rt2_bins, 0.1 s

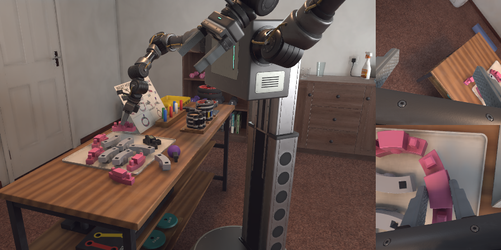R 443 -512 107, 40 -19 -90, -42 -91 1, 33. L 419 376 522, 73 -16 -66, -3 -98 21, 110. Base. Camera 698 1063 597, -35 -88 -31, -93 37 0

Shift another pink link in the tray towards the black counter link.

0 127 129 119 128 128 131 255 128 128 128 128 128 128 0 128 128 128
